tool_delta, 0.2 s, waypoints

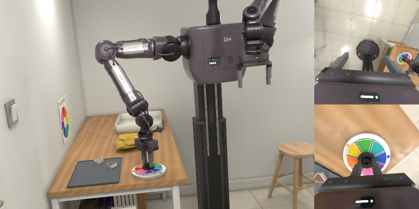R -95 637 1563, 0 100 0, 73 0 -68, 29. L 376 276 1449, 0 100 0, -99 0 -16, 110. Base. Camera 678, -2 22 97, 100 8 0

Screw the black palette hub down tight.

R500500502500500500512 L500500500500500500500
